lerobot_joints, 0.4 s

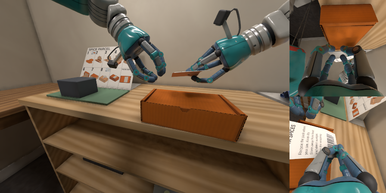R joints 114 70 -118 120 -149 1 1, 498 -114 131, 42 74 -53, 74 -61 -26, 0, tips 0 -5 125, 7 0 128, 0 3 126, -19 0 119. L joints 110 49 -99 101 -37 40 77, 433 0 131, -13 -64 -76, 84 33 -42, 23, tips 0 18 123, 18 0 123, 0 -18 123, -18 0 123. Torso joints 330. Base. Camera 171 8 161, 94 8 -33, 9 -100 0
{"right_j1.pos": 113.7, "right_j2.pos": 69.7, "right_j3.pos": -118.4, "right_j4.pos": 119.6, "right_j5.pos": -149.2, "right_j6.pos": 0.8, "right_j7.pos": 0.5, "right_grip.pos": 0, "right_thumb_x.pos": 0.0, "right_thumb_y.pos": -5.5, "right_thumb_z.pos": 124.7, "right_index_x.pos": 6.8, "right_index_y.pos": 0.0, "right_index_z.pos": 127.9, "right_middle_x.pos": 0.0, "right_middle_y.pos": 2.7, "right_middle_z.pos": 126.5, "right_ring_x.pos": -18.8, "right_ring_y.pos": 0.0, "right_ring_z.pos": 118.8, "left_j1.pos": 109.8, "left_j2.pos": 49.1, "left_j3.pos": -98.7, "left_j4.pos": 101.2, "left_j5.pos": -37.4, "left_j6.pos": 40.3, "left_j7.pos": 77.1, "left_grip.pos": 18, "left_thumb_x.pos": 0.0, "left_thumb_y.pos": 18.2, "left_thumb_z.pos": 123.0, "left_index_x.pos": 17.7, "left_index_y.pos": 0.0, "left_index_z.pos": 122.8, "left_middle_x.pos": 0.0, "left_middle_y.pos": -18.0, "left_middle_z.pos": 122.7, "left_ring_x.pos": -17.9, "left_ring_y.pos": 0.0, "left_ring_z.pos": 123.3, "t1.pos": 330.1, "forward.pos": 0.0, "left.pos": 0.0, "turn_left.pos": 0.0}

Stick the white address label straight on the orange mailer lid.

{"right_j1.pos": 98.8, "right_j2.pos": 72.6, "right_j3.pos": -99.3, "right_j4.pos": 131.1, "right_j5.pos": -149.8, "right_j6.pos": 27.7, "right_j7.pos": -12.0, "right_grip.pos": 0, "right_thumb_x.pos": 0.0, "right_thumb_y.pos": 4.5, "right_thumb_z.pos": 120.8, "right_index_x.pos": -10.0, "right_index_y.pos": 0.0, "right_index_z.pos": 119.9, "right_middle_x.pos": 0.0, "right_middle_y.pos": -11.0, "right_middle_z.pos": 119.6, "right_ring_x.pos": -25.5, "right_ring_y.pos": 0.0, "right_ring_z.pos": 121.6, "left_j1.pos": 108.7, "left_j2.pos": 49.4, "left_j3.pos": -98.1, "left_j4.pos": 101.1, "left_j5.pos": -36.8, "left_j6.pos": 40.0, "left_j7.pos": 76.3, "left_grip.pos": 18, "left_thumb_x.pos": 0.0, "left_thumb_y.pos": 18.2, "left_thumb_z.pos": 123.0, "left_index_x.pos": 17.8, "left_index_y.pos": 0.0, "left_index_z.pos": 122.8, "left_middle_x.pos": 0.0, "left_middle_y.pos": -18.1, "left_middle_z.pos": 122.7, "left_ring_x.pos": -18.1, "left_ring_y.pos": 0.0, "left_ring_z.pos": 123.3, "t1.pos": 330.2, "forward.pos": 0.0, "left.pos": 0.0, "turn_left.pos": 0.0}
